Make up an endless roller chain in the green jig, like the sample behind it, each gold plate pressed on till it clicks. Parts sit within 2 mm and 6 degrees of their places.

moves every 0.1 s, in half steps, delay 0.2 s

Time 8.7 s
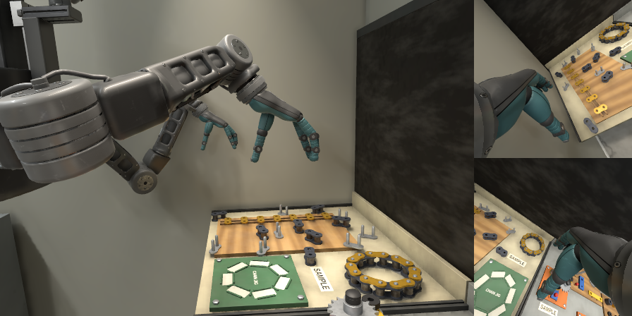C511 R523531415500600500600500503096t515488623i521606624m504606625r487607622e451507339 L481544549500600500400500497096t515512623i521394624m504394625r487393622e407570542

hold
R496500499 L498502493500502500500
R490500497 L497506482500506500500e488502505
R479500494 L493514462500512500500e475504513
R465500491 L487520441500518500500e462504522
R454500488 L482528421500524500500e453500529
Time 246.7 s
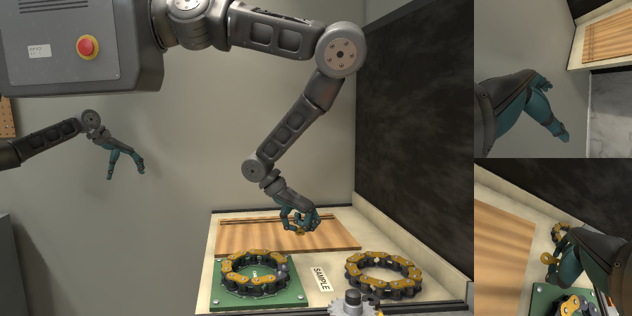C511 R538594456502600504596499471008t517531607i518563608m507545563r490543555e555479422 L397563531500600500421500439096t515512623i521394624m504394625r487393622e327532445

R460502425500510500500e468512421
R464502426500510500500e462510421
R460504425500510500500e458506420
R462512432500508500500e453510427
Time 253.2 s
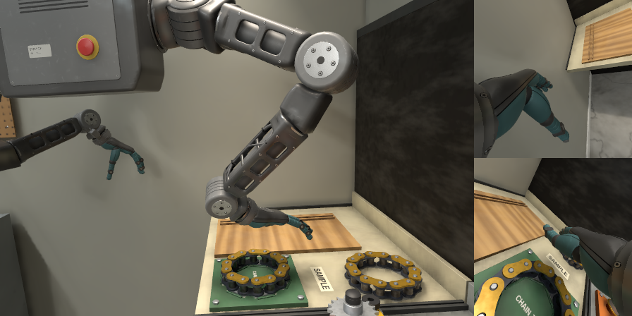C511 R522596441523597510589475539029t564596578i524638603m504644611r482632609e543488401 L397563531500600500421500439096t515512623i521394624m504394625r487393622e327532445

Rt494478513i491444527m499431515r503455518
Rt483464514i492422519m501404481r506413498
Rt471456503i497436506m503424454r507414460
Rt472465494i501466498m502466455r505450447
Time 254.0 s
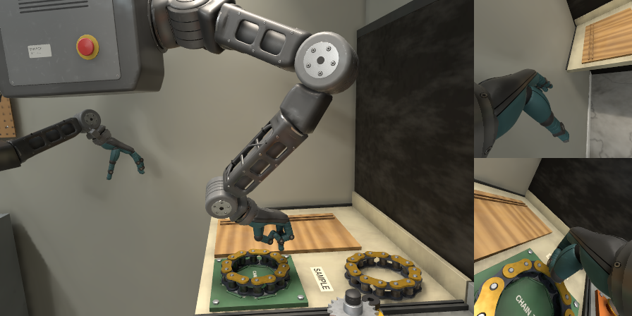C511 R522596441523597510589475539000t525548583i517554626m506543577r490540568e543488401 L397563531500600500421500439096t515512623i521394624m504394625r487393622e327532445

R497514501501500503500
R497524501
R500528500
R500528500
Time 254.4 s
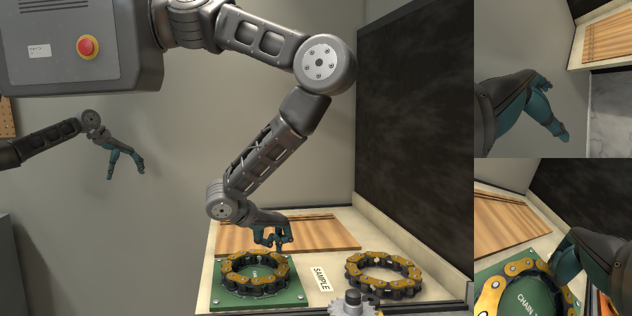C511 R521598441522597510589476539000t522544581i518548625m506544574r490540566e542489400 L397563531500600500421500439096t515512623i521394624m504394625r487393622e327532445

R498530499
R496532499i499501500
R494532498
Ri499504501
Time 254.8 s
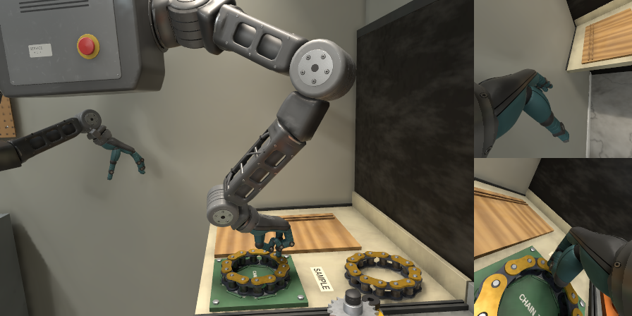C511 R522600441523597511589474539000t521544581i518545624m506544574r490540566e540491399 L397563531500600500421500439096t515512623i521394624m504394625r487393622e327532445

hold
R492532498497500503500i499505502
Ri499506502
hold
R492520498i499505502
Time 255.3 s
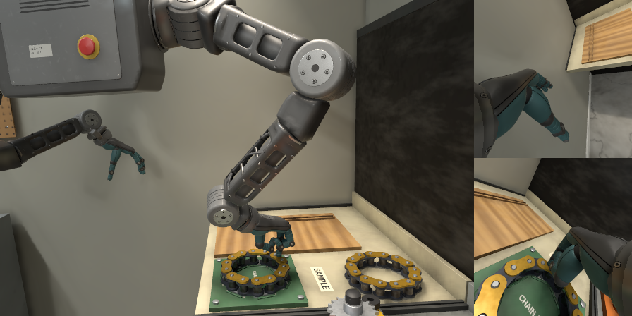C511 R522600441523597512588474539000t521544581i518545623m506544574r490540566e540492399 L397563531500600500421500439096t515512623i521394624m504394625r487393622e327532445

R494498498i498507502
R485486508
R468480528i500499500
R450488541i500499500
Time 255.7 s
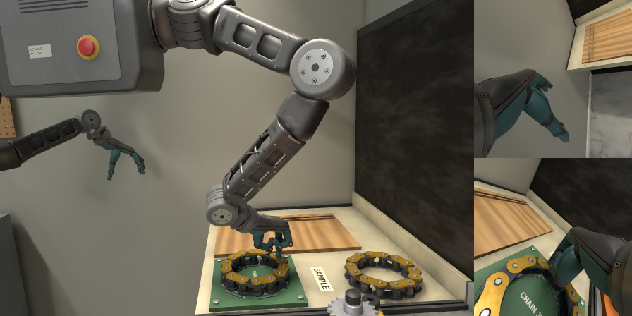C511 R521600441522597511589476539000t521544581i517550625m506544574r490540566e541491399 L397563531500600500421500439096t515512623i521394624m504394625r487393622e327532445

R443502543i500499500e468544496
R456514533
R481524515
R497526503
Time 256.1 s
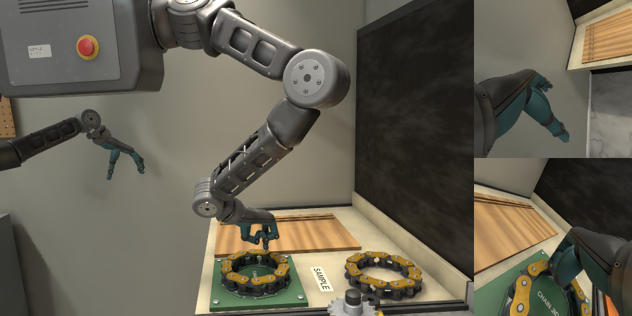C511 R512598448522597510589476539000t521544581i517549625m506544574r490540566e537496398 L397562531500600500421500439096t515512623i521394624m504394625r487393622e327532445

R501528498
R499530497
hold
R495518496i499504501
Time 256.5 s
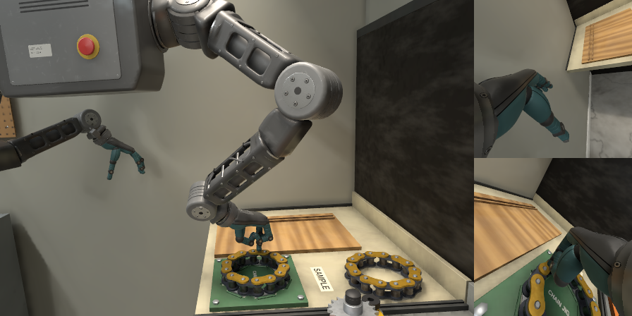C511 R510600451523597511589474539000t521544581i518545624m506544574r490540566e533500398 L397563531500600500421500439096t515512623i521394624m504394625r487393622e327532445

R495498496
R483484495
R459480490
R438490483i500498500
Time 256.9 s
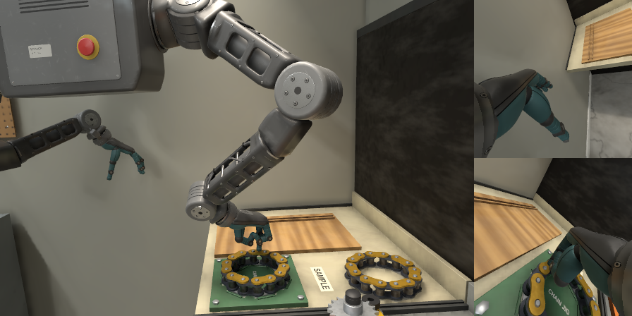C511 R509600450522597511589475539000t521544581i517548624m506544574r490540566e534500398 L397563531500600500421500439096t515512623i521394624m504394625r487393622e327532445

R430504483i500497499e459530485
R447514488i500498500
R476522495i500501500
R495526496
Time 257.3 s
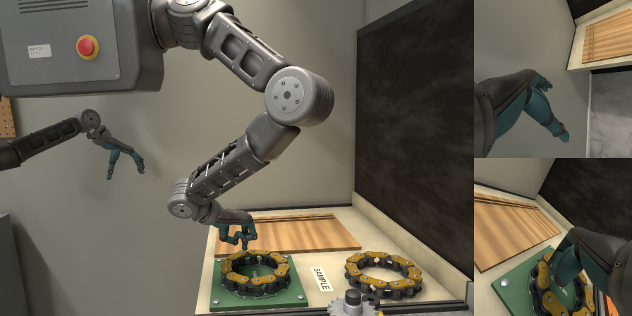C511 R498598447522597510589476539000t521544581i517547624m506544574r490540566e528503395 L397562531500600500421500439096t515512623i521394624m504394625r487393622e327532445

R501526498
R499528497i500501500
R499528497i500501500
R499516497
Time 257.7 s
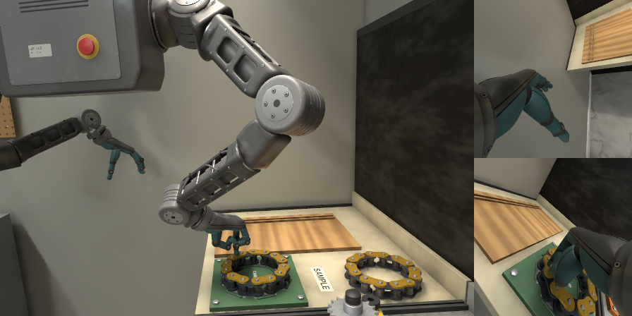C511 R495600447523597512589474539000t521544581i518545624m506544574r490540566e524506394 L397562531500600500421500439096t515512623i521394624m504394625r487393622e327532445

R499496497
R492484485i500502501
R483480461i500502501
R472488441
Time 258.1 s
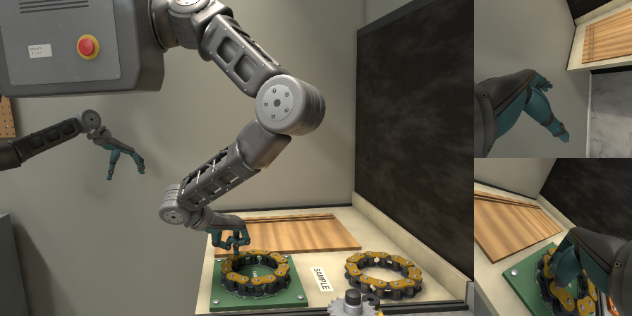C511 R495600447522597511589475539000t521543581i518545623m506544574r490540566e525506394 L397563531500600500421500439096t515512623i521394624m504394625r487393622e327532445

R468502436i499502501
R476514451e483504488
R491524476
R499526496
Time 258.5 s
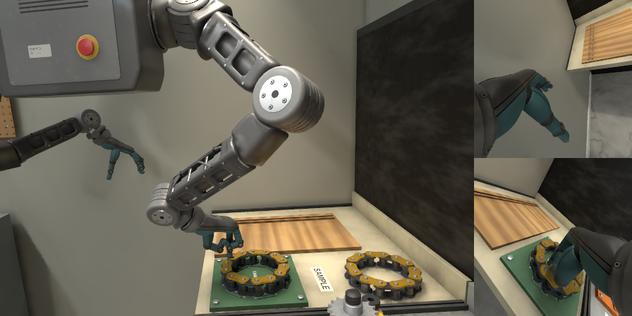C511 R490598436522597510589476539000t521544581i518547624m506544574r490540566e522503389 L397562531500600500421500439096t515512623i521394624m504394625r487393622e327532445

R500526500
R500528500
R499528502
hold
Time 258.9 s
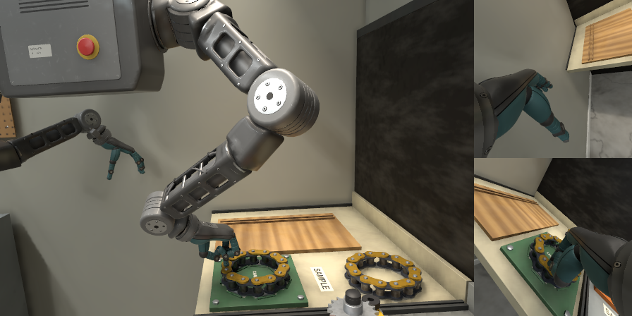C511 R489600433523597511589475538000t521544581i517546624m506544574r490540566e520505389 L397562531500600500421500439096t515512623i521394624m504394625r487393622e327532445

hold
hold
R501506503
R503488497
R514482475i500503501
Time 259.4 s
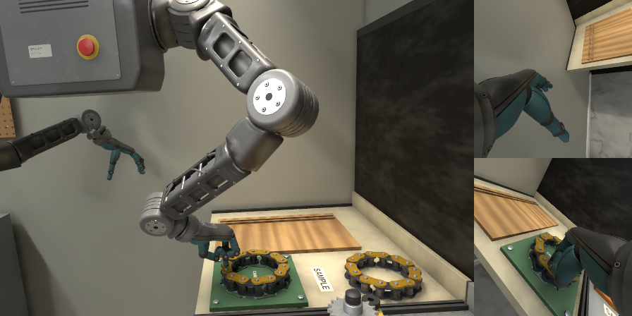C511 R488600433523597512589474538000t521544581i517547624m506544574r490540566e520505389 L397563531500600500421500439096t515512623i521394624m504394625r487393622e327532445

R525482451i500502501
R532496439i500501500
R528508442
R518520462
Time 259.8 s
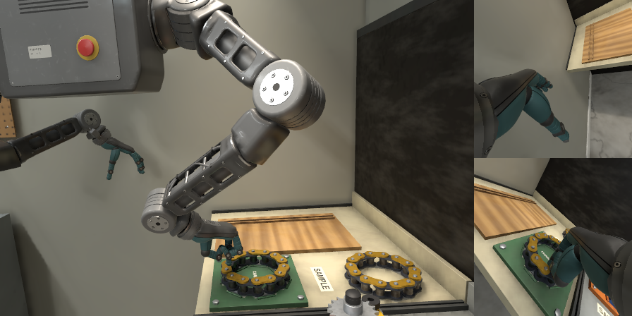C511 R491597428522597510589476539000t521544581i517548625m506544574r490540566e524500388 L397562531500600500421500439096t515512623i521394624m504394625r487393622e327532445

R506526487
R500526500
R497532501i499503501
hold
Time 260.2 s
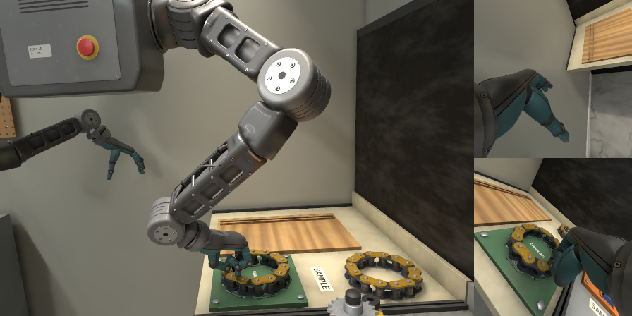C511 R495600419522597511589475539000t521544581i517547624m506544574r490540566e525498387 L397562531500600500421500439096t515512623i521394624m504394625r487393622e327532445

R497528501
R497510501e506504508
R502490501e516494509
R528482496
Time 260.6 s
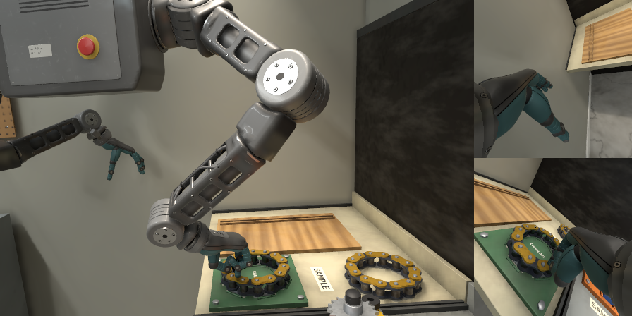C511 R495600419523597512589474538000t521544581i517547624m506544574r490540566e524498387 L397563531500600500421500439096t515512623i521394624m504394625r487393622e327532445

R558482489i500498500
R569496486
R562508488i500497499
R538520493i500499500
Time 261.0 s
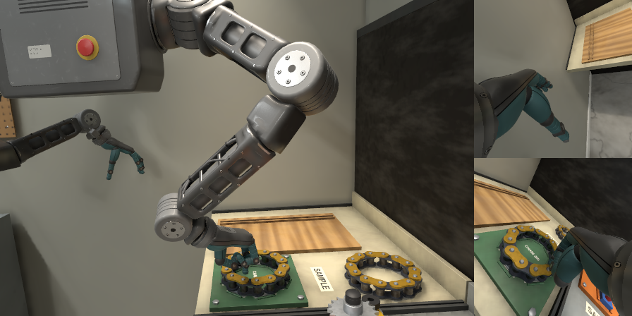C511 R501597418522597511589476539000t521544581i517550625m506544574r490540566e531494389 L397562531500600500421500439096t515512623i521394624m504394625r487393622e327532445

R514526496
R500526500
R498532499
hold
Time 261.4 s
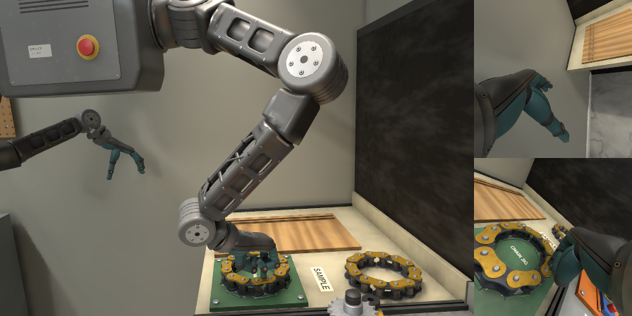C511 R510600416522597511589475539000t521544581i517547624m506544574r490540566e534491391 L397562531500600500421500439096t515512623i521394624m504394625r487393622e327532445

R496526499i499503501
R496508501i499504501
R501490503
R521482519
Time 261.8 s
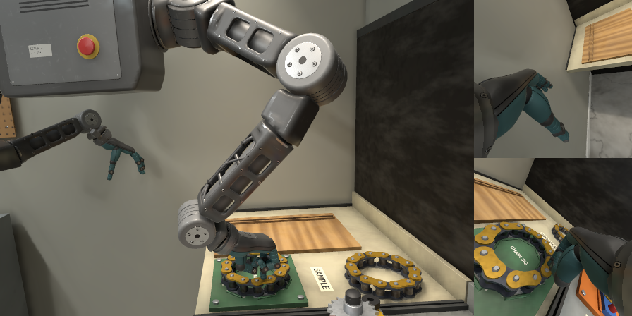C511 R510600416523597512589474539000t521544581i518546624m506544574r490540566e533492391 L397563531500600500421500439096t515512623i521394624m504394625r487393622e327532445

R543482536i500499500
R553496546i500497499
R550508541i500498500
R532520525
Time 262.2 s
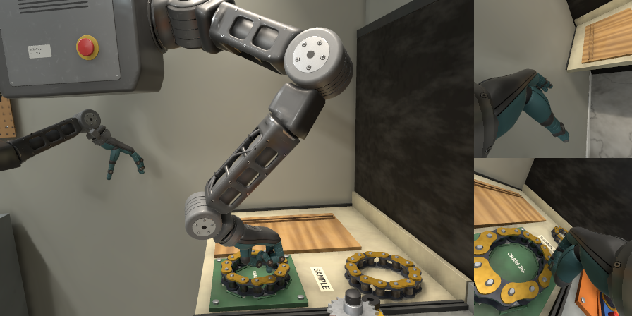C511 R515597420522597511589476539000t521544581i517549625m506544574r490540566e538488394 L397562531500600500421500439096t515512623i521394624m504394625r487393622e327532445

R512526510i500501500e494516505
R500526500e489520501
R496530499
R496530499i500502501
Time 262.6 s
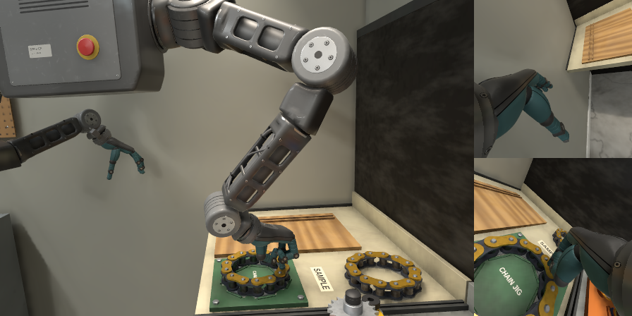C511 R522600426522597511589475539000t521544581i517546624m506544574r490540566e541488397 L397562531500600500421500439096t515512623i521394624m504394625r487393622e327532445

R494526498
R494508500i499503501
R496488501i499503501
R497476501i499503501
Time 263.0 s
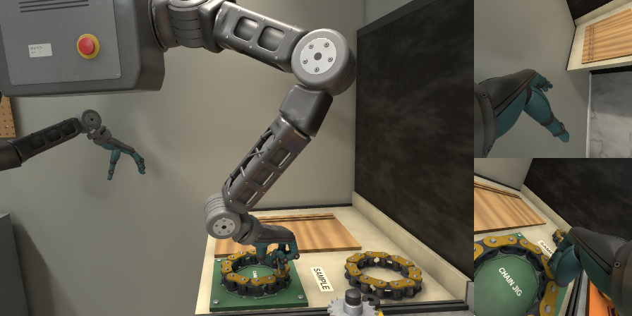C511 R522600426523597512589474539000t521543581i518545624m506544574r490540566e540488397 L397563531500600500421500439096t515512623i521394624m504394625r487393622e327532445

R500474500i500502501
R501484498i500501500
Ri500499500
hold
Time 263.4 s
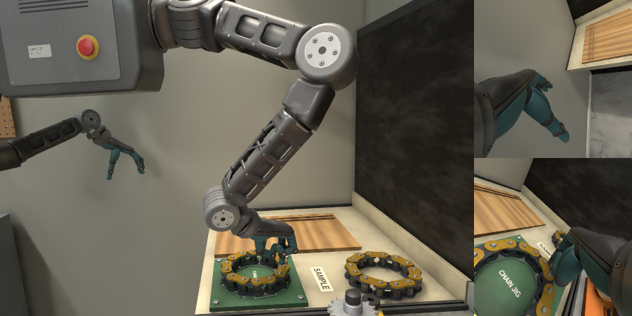C511 R522596426522597510589476539000t521544581i517549625m506544574r490540566e543486399 L397562531500600500421500439096t515512623i521394624m504394625r487393622e327532445

hold
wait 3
R501492504499500502500
R501480509499500504500e523486528
R505462518495500509500e543470557
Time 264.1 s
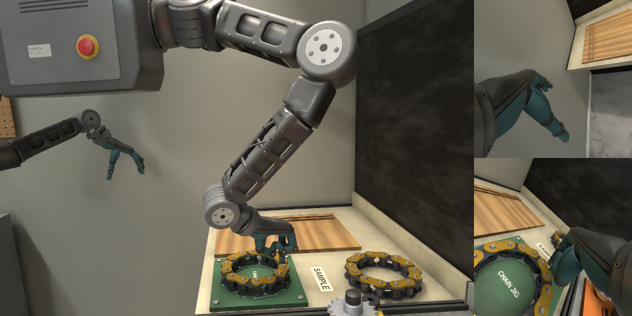C511 R522596426522597510589476539000t521544581i517548625m506544574r490540566e543485399 L397562531500600500421500439096t515512623i521394624m504394625r487393622e327532445

R506444527494500513500e556454582
R510426536493500517500e564428606
R508416540492500520500e556410618
R508420536490500518500
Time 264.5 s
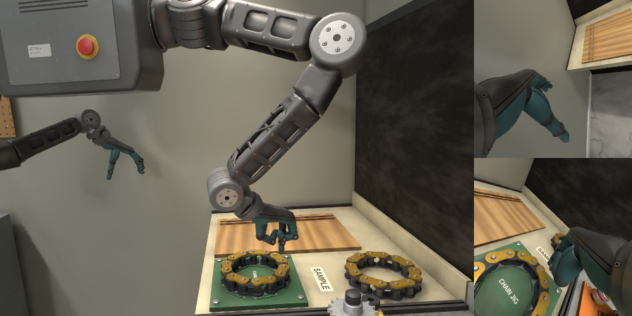C511 R522588429516598508590482540000t521544581i517548625m506544574r490540566e551479410 L397563531500600500421500439096t515512623i521394624m504394625r487393622e327532445

R506434529491500514500
R504454520495500511500
R504472514498500508500
R501488504
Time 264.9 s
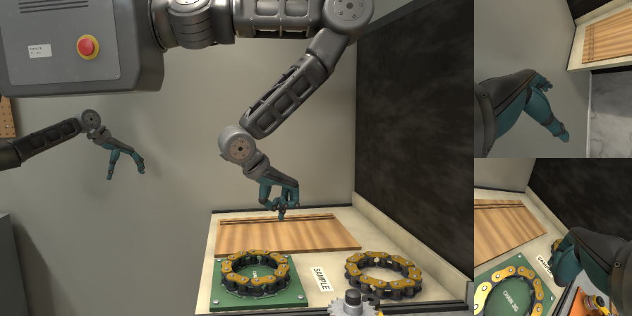C511 R523571436503600501591497540000t521544581i517548625m506544574r490540566e560460432 L397563531500600500421500439096t515512623i521394624m504394625r487393622e327532445

hold
hold
hold
hold
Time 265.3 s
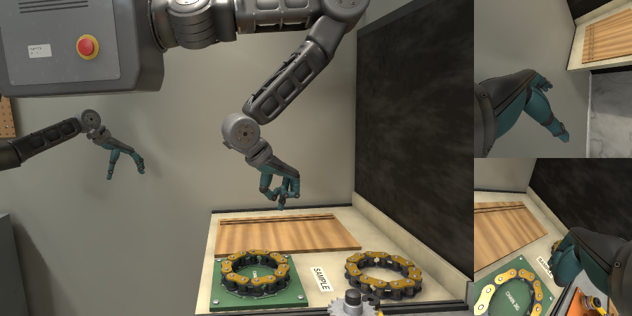C511 R523567438499600500592501540000t521544581i517548625m506544574r490540566e560454438 L397563531500600500421500439096t515512623i521394624m504394625r487393622e327532445

hold
Rt500500502i500503501m500500501
Rt499498517i499517504m500501510r500499504
Rt497481538i500534505m499513534r499500524
Rt495458540i501544501m498543547r498526550
Rt495448524i504539496m498557537r497554550
Rt497461506i502522496m499549516r498564528
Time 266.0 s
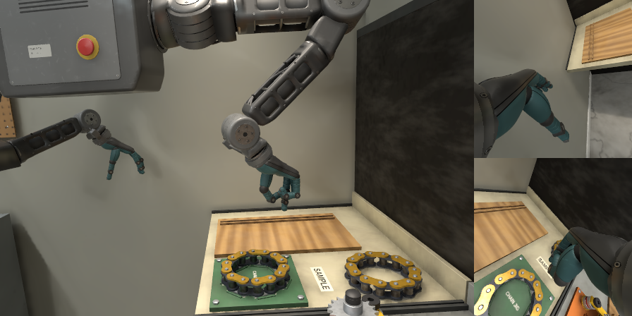C511 R523568438499600500591500540000t520541599i516565628m506545588r490538574e560454438 L397563531500600500421500439096t515512623i521394624m504394625r487393622e327532445

Rt499482499i503513497
Rt500494499m500509500
Rt500498499r500506499
hold
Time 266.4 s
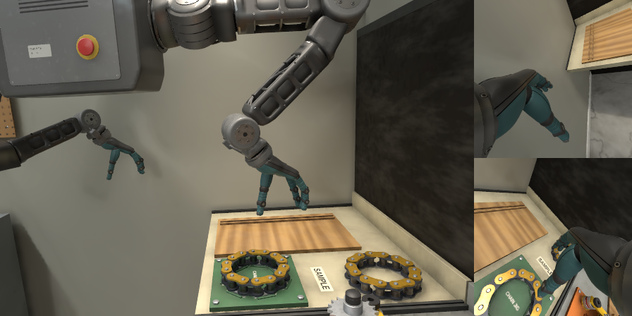C511 R523568438499600500591500540096t515490624i520603625m504603626r487601623e560454438 L397563531500600500421500439096t515512623i521394624m504394625r487393622e327532445

hold
hold
hold
hold
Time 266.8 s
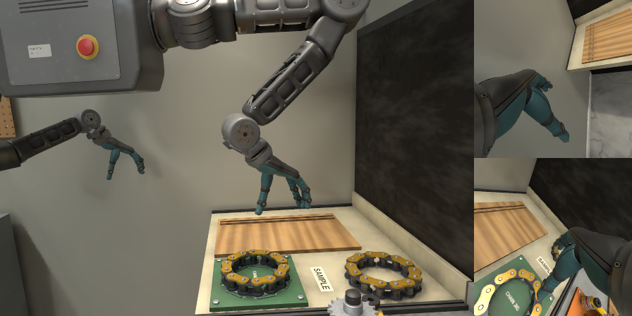C511 R523568438499600500591500540096t515488623i521606624m504606626r487607622e560454438 L397563531500600500421500439096t515512623i521394624m504394625r487393622e327532445

hold
hold
hold
hold
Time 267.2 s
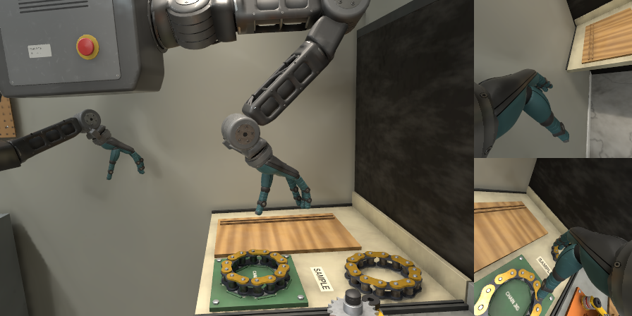C511 R523568438499600500591500540096t515488623i521606624m504606626r487607622e560454438 L397563531500600500421500439096t515512623i521394624m504394625r487393622e327532445

hold
hold
hold
hold
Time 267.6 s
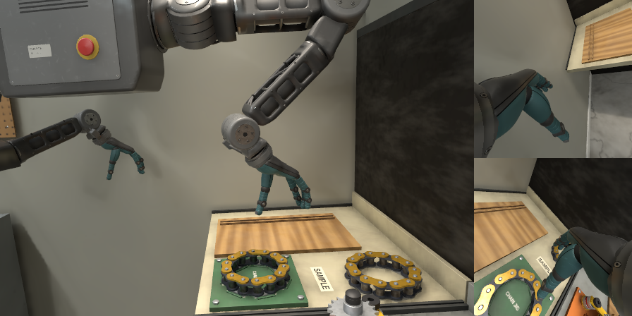C511 R523568438499600500591500540096t515488623i521606624m504606626r487607622e560454438 L397563531500600500421500439096t515512623i521394624m504394625r487393622e327532445

done
